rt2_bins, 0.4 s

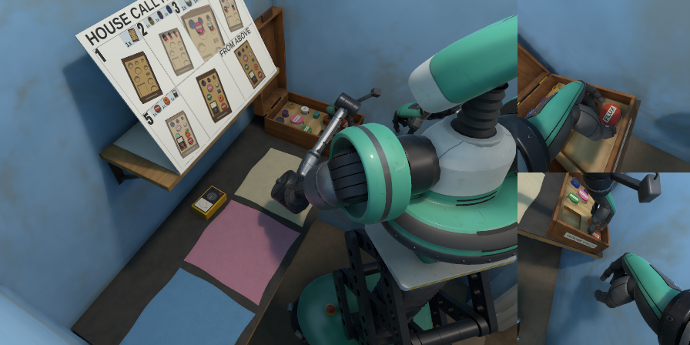R 385 -149 120, 5 -13 -99, 94 35 0, 11, tips 15 28 125, 15 66 126, 6 43 74, -10 40 66, -21 39 60. L 536 -23 72, 4 -33 -94, -100 -3 -3, 36, tips 15 -11 125, 15 -82 126, 6 -43 74, -10 -40 66, -21 -40 59. Base. Camera -332 497 912, 64 -14 -76, -24 -97 -3

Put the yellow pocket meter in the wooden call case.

0 128 128 128 128 128 128 225 128 128 128 128 128 128 128 128 128 128 128 128 128 128 128 120 169 160 132 129 137 159 128 128 128 128 128 128 128 128 128 128 128 128 128 128 129 128 128 128
